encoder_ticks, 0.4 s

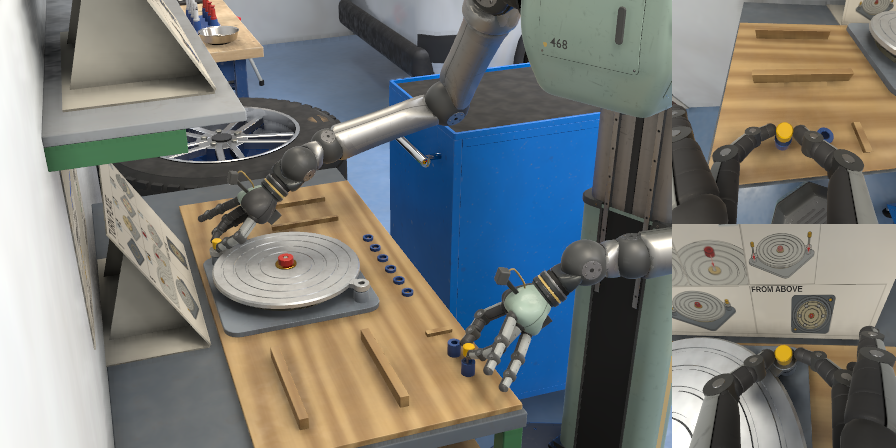R joints -15 29 21 86 -19 -24 125, 529 -589 77, 76 -25 -60, -31 -95 0, 21, tips 0 -20 144, 23 88 141, 0 19 146, -23 83 143. L joints -15 26 -43 112 11 -32 101, 422 23 68, 69 -42 -60, -52 -85 -1, 18, tips 0 19 145, 23 -102 130, 0 -16 147, -23 -102 130. Torso joints 865. Base. Camera 1358 812 916, -57 -69 -45, -76 65 -4
1881,2378,2288,3031,1837,1779,3472,21,0,-20,144,23,88,141,0,19,146,-23,83,143,1879,2343,1558,3320,2168,1687,3193,18,0,19,145,23,-102,130,0,-16,147,-23,-102,130,865,0,0,2048

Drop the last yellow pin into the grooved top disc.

1836,2381,2322,3118,1825,1724,3517,33,0,-27,145,23,103,129,0,24,146,-23,101,130,1878,2343,1559,3320,2168,1688,3193,1,0,5,140,23,-94,137,0,4,138,-23,-93,137,866,0,0,2048
